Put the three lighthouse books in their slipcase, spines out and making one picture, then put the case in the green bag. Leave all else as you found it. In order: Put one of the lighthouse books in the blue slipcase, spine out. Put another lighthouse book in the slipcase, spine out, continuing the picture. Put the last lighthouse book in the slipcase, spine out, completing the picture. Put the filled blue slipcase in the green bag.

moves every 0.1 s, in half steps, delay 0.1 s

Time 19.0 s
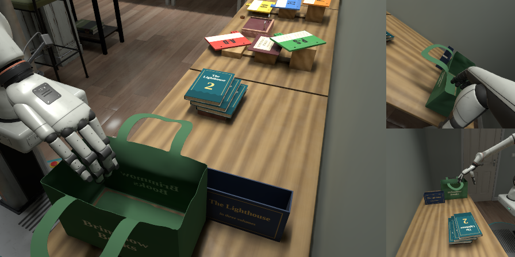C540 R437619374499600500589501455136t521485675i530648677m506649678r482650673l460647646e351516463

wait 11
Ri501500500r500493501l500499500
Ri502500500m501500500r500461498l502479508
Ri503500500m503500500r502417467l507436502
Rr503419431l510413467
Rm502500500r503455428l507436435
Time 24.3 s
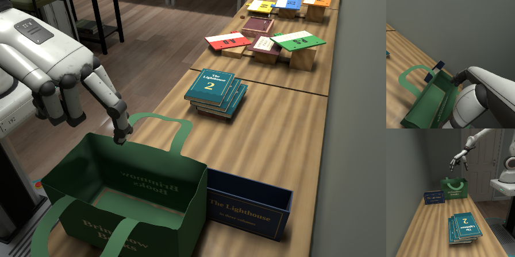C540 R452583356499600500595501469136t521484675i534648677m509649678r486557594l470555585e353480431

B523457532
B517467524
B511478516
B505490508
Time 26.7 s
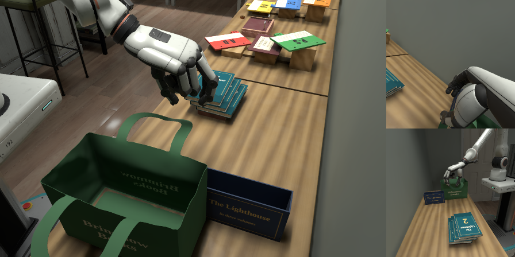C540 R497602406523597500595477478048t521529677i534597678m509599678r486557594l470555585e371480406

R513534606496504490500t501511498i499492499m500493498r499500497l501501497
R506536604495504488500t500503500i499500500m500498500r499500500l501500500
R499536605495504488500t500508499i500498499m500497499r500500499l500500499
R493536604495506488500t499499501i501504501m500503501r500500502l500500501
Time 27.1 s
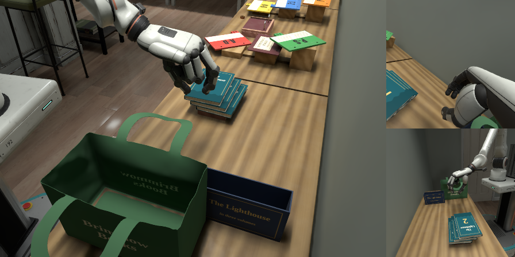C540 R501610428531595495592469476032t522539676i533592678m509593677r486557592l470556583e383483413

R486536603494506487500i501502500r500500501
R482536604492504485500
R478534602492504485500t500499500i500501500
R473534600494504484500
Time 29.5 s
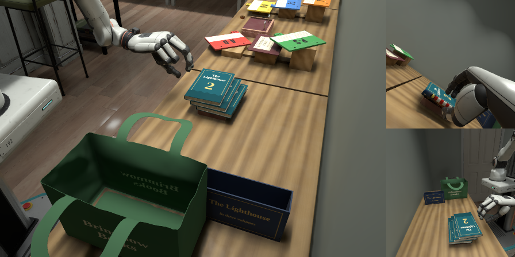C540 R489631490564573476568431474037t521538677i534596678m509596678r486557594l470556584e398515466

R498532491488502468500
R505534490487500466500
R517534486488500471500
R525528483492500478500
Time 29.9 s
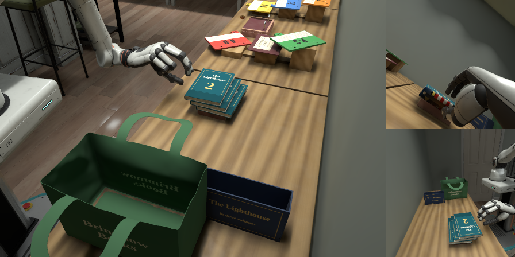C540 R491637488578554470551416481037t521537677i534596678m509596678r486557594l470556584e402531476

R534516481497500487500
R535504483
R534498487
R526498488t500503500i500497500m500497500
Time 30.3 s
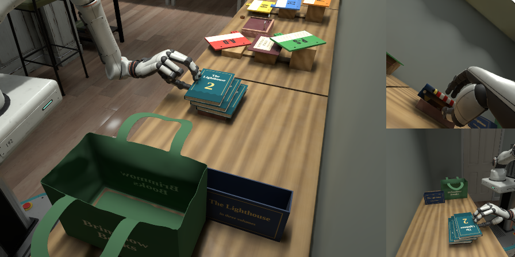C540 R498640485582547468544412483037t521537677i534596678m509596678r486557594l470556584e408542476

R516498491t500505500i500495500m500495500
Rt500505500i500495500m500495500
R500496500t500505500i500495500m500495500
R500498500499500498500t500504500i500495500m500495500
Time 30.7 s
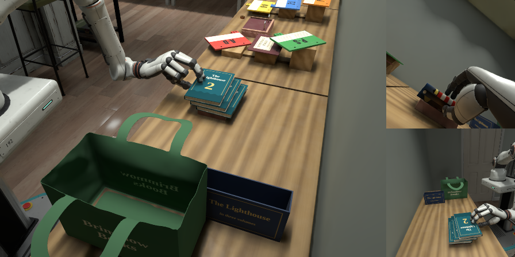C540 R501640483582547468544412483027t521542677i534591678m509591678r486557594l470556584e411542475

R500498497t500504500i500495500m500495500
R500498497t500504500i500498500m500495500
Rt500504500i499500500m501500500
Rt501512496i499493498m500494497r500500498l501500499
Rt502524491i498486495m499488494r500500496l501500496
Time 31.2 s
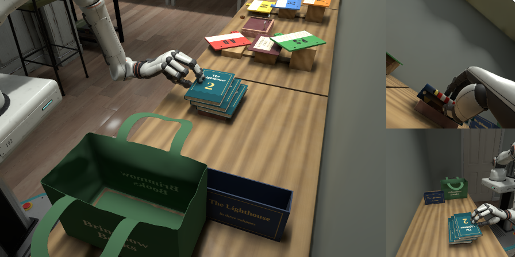C540 R502640483582546468544411484020t521546677i534588679m509587679r486557594l470556584e411542475

Rt503534486i497481493m499482492r500500496
R499496498r500500496l501501496
R497478497501500504500r500500496l501501496
R499456498504500507500r500501496
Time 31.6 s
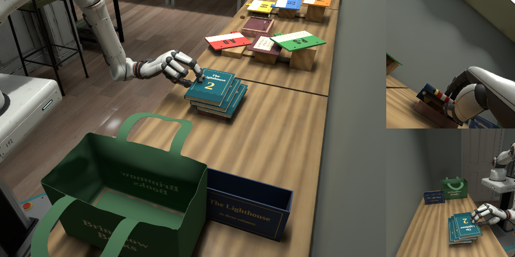C540 R502639483583546468543411484016t522549676i534585678m509587678r486557589l470557580e411543475

R499436498505500512500t504531488r500501496l500501497
R500422494503498513500i497482494r500501496l500501497
R510414472497494518500
R522418449493490525500t504527490m498483492r500501496l500501497
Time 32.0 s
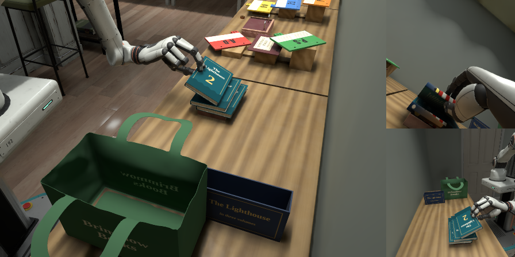C540 R502626483579553470551415483011t521553674i533585678m510585678r486558584l470558575e408528470

R528430435490488528500
R529444432488484529500
R527454434487482530500t503525490i497481493m499483491r499502499l500501499
R524458434488482529500
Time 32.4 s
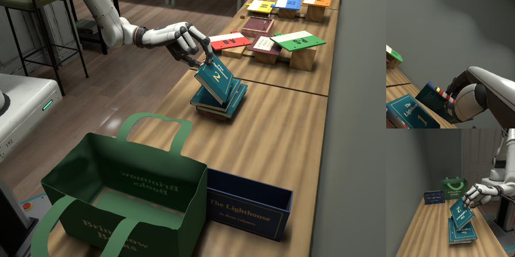C540 R508614469568568472569428495010t522553674i533585678m508585678r486558580l469559573e404505451

R522460433490480528500
R522460431490480528500r500502499
R523458426487480527500
R524458421487478527500
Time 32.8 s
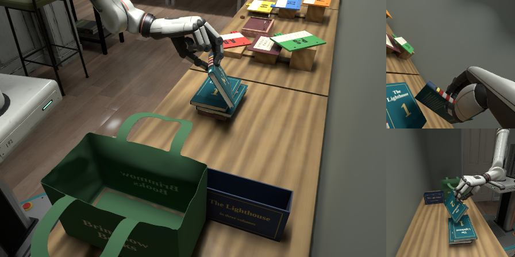C540 R512607455555579475583446512010t522553674i533585678m509585678r486561580l469560572e397491431

R524458412488478526500
R525456407490480525500
R525456401490480525500
R521460402491480524500
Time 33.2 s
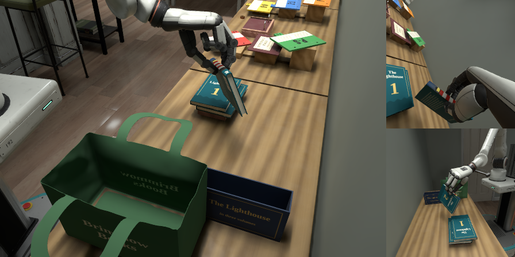C540 R517600436541587475589466530010t522553674i533585678m509585678r486561579l469560572e388484416

R513470427495484518500
R509480455498490510500
R505488472500494506500
R502492469497496505500
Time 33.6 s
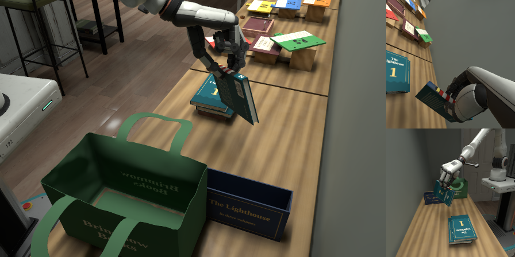C540 R519596423533591476589479541010t522553674i533585678m509585678r486561579l469560572e385483409

R502490466497494505500
R503488470497494505500
R505486466500492506500
R507484441498484513500
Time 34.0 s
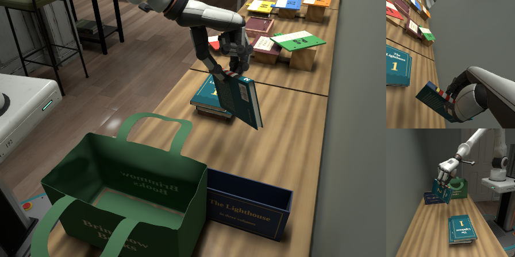C540 R520594416529592475588484546010t522553674i533585678m509585678r486561579l469560572e386483408

R512480413497474518500
R514480400497470521500m499483491
R512484404499470520500
R510488409499468517500t502525490
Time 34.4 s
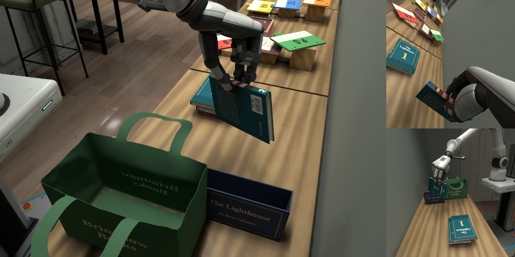C540 R523591399521596479578497562011t522553674i533585678m509585678r486561579l469560572e392485402

R508490408498468515500
R506494407498468515500
R506496407498468515500
R505502405498466515500
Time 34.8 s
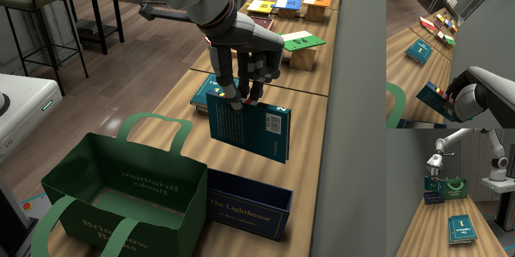C540 R524590379514597482560506580011t521553675i533585678m508584677r486561579l469560572e403492393

R503506407496468514500
R502514424495474512500
R502518445495482510500
R502514475497492505500
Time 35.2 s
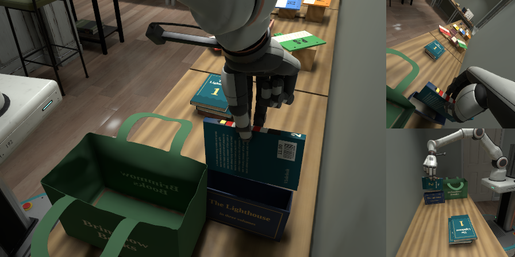C540 R525593361509598483540512591011t521552675i533584678m508584677r486561579l469560572e416503382

R499502493
hold
hold
R498496501500500500500
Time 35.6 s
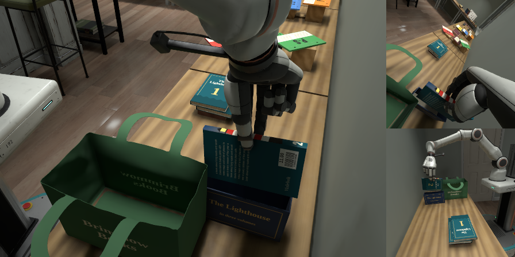C540 R525594359508598483538513591011t521552675i533584678m508584677r486561579l469560572e419507380

Rt502525491
R494498500502498499500
R492502499505496496500
R490504498509496495500
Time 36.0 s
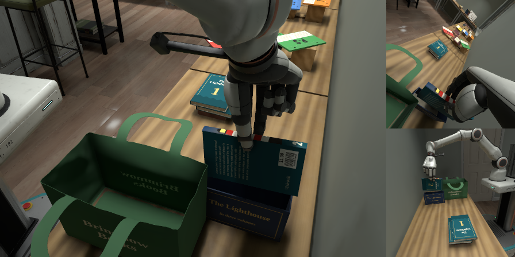C540 R525595359508598484537512592011t521552675i533584678m508584677r486561579l469560572e419507379

R487504498510496494500
R487504498510494494500
R492504499
R496508501
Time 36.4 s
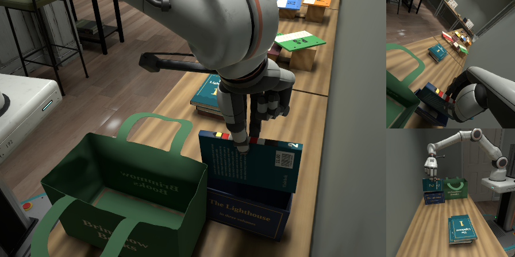C540 R523596359513599491534504594011t521551675i533583678m508584677r486561579l469560572e418507377

R497510503
R497508500
R496506501
R491504502
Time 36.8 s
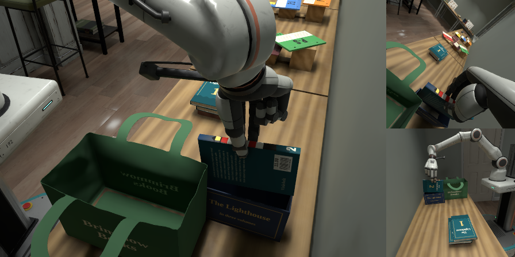C540 R523599359513599491534504594011t521551675i533583678m508584677r486561579l469560572e418507377

R490502504
R488500505
R491502502
R498504501501500502500
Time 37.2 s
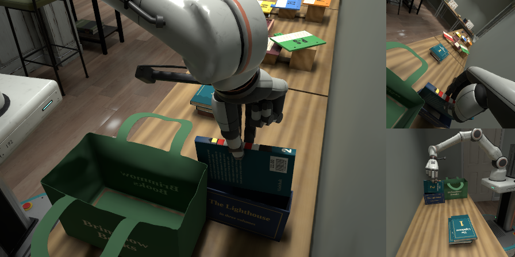C540 R521600360513599491534504594011t521551675i533583678m508584677r486561579l469560572e417506377

R502508499501500504500
R504508499501500504500
R504506499501500504500
R502506499501500504500
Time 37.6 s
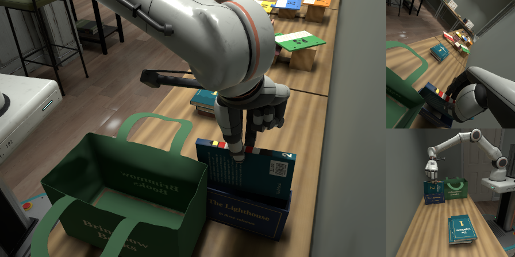C540 R522603359510599492534504594011t521551675i533583678m508584677r486561579l469560572e419508377

R506504498503500503500
R506504498503500503500
R507504496502500506500
R507502496502500506500
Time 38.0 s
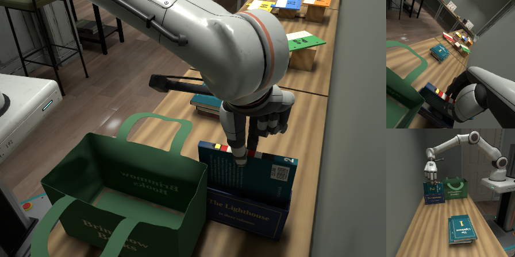C540 R523605359507600494534504594011t521551675i533583678m508584677r486561579l469560572e422512375

R504502499
hold
hold
hold
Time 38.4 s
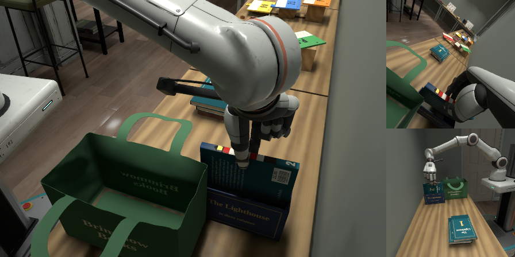C540 R524606359504600495534504594011t521551675i533583678m508584677r486561579l469560572e425516374

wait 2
R498494501500500500500
R496494501
R496496501
hold
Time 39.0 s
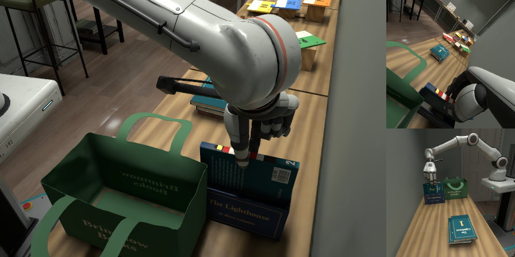C540 R524605359504600495534504594011t521551675i533583678m508584677r486561579l469560572e425515374

hold
R500508500500500503500
R502522499
R500536500
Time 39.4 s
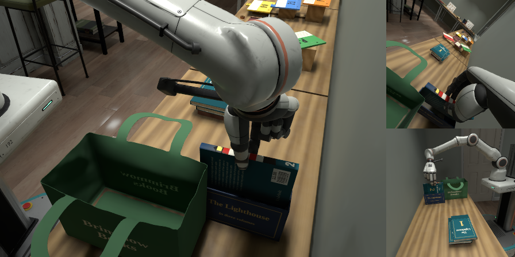C540 R524607359503600495534504594011t521551675i533583678m508584677r486561579l469560572e425516374

R500540500
R498544501
R497550500
R497546500
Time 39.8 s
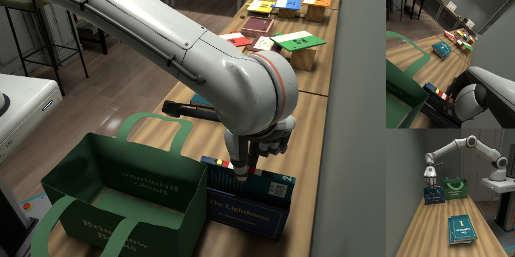C540 R524617358502600495534504594011t521551675i533583678m508584677r486561579l469560572e427520373

R497538500t502520494i498487495m499488495
R498522501t500507498i499495498m500496498
Rt500499500i500501500m500501500
R498494501500500500500i500502500m500501500
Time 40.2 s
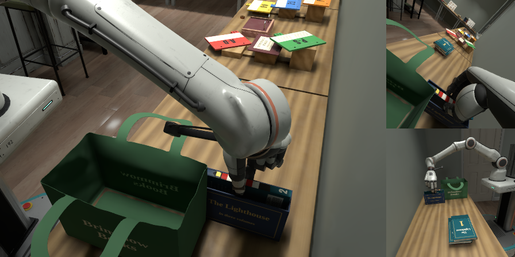C540 R524625358502600495534504594013t521550676i533584678m508584677r486561579l469560572e429523372

Rt500499500i500502500m500502500
R497498500t500498500i500502500m500502500
Ri500502500
Ri500502500r500499502l500499502
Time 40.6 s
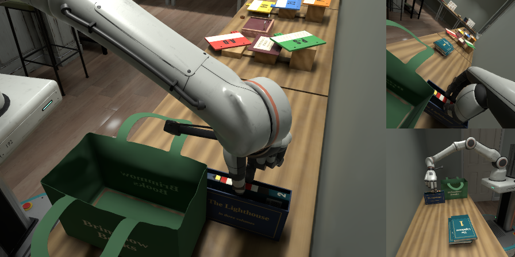C540 R524625358502600495534504594017t521548676i533586678m508587677r486561579l469560572e429523372

Rt501498500i500502500m500501500l500500504
R498488501t501496500i500503500m500503500r500497508l500498505
R498470501t501495501m501504500r500498505l501497508
R497456508500504497500t500493501i501505500m501506500r500496506
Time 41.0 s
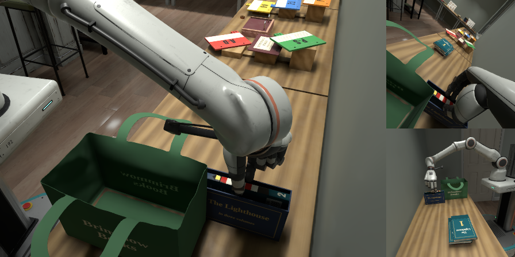C540 R524623358502600495534504594023t521545676i533589678m508589677r486559585l468558577e429523372

R496454522499512498500t500493501i501506500m500506501r500497505l501500503
R495466546497522497500r500498504l501500502
R494484572496530495500m500502500r500500503l501500502
R491496587496534495500r500501502
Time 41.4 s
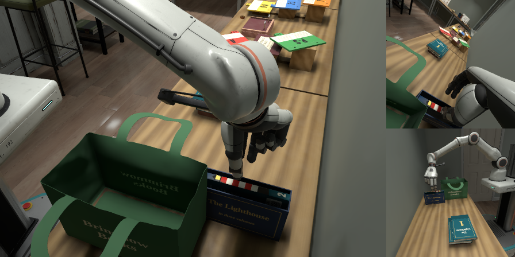C540 R524615365504600493545505589036t521538677i534595678m509595678r486555591l470556582e424514376

R489498594496536493500r500501502l500499502
R486500597496536493500r500501502
R482502598495536491500
R482504598496536490500
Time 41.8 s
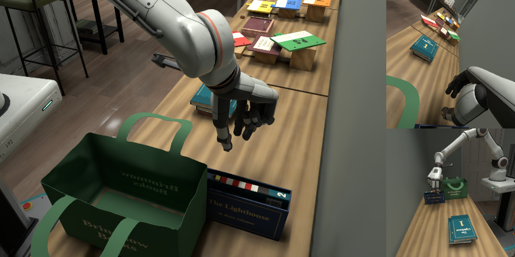C540 R522616385505599489567505574037t521537677i534596678m509595678r486556593l469555585e415500389

R478504602497536487500
R477508605497534487500
R477510608497534487500
R478512609498532486500
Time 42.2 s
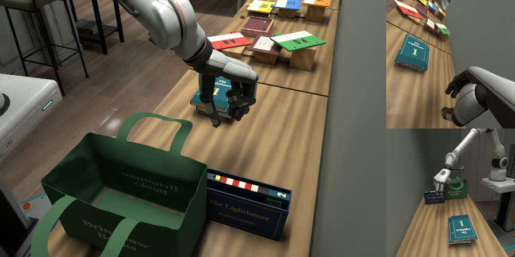C540 R519617407509598484585501553037t521537677i534596678m509595678r486557594l469555585e405492401

R477512605498530483500
R475516602500530482500
R472516599504530480500
R471514600507528478500
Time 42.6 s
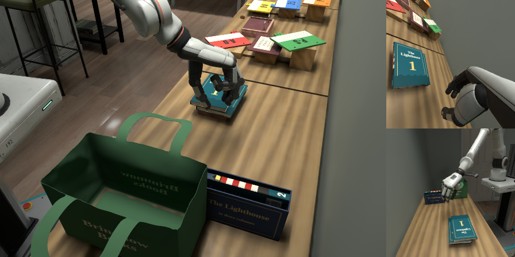C540 R515621429517596480595490531037t521537677i534596678m509595678r486557594l469555585e400489412

R465516594507526478500
R463518588506526476500
R465520581507526475500
R465520581509524474500
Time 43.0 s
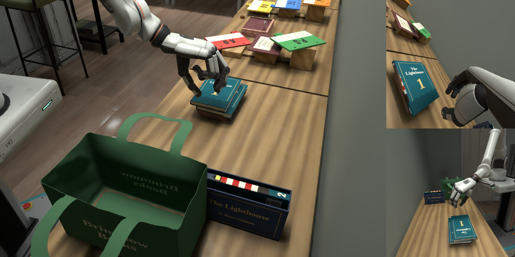C540 R508624450530593480595472510037t521537677i534596678m509596678r486557594l469555585e400491424

R463520580509522474500
R463522580509522474500
R462526581509522474500
R462528584508522472500
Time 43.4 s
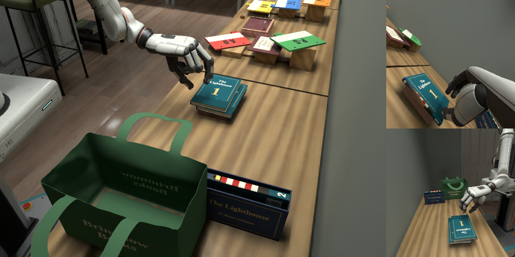C540 R502628467545587480587452490037t521537677i534596678m509596678r486557594l469555585e402497440

R463530583508522472500
R467528571506520476500
R477520549504514483500
R485512529505508490500
